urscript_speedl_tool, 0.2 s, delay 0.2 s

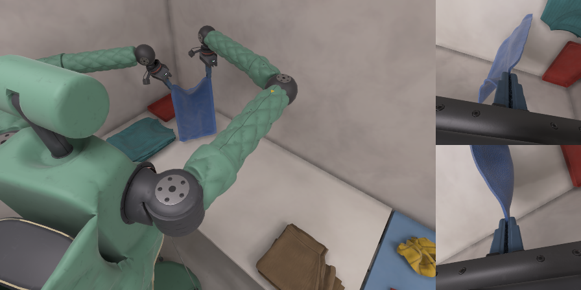R -50 671 1141, 0 100 0, -49 0 87, 3. L -241 673 1034, 37 91 21, -73 15 67, 2. Base. Camera 1124, 0 73 68, 100 0 0

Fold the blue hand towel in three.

speedl(in_tool([0.000, 0.000, 0.000, 0.00, 0.00, 0.00]), a=5) # right
rq_move(244) # right
speedl(in_tool([0.000, 0.000, 0.000, 0.00, 0.00, 0.00]), a=5) # left
rq_move(255) # left
set_base([0.000, 0.000, 0.00])
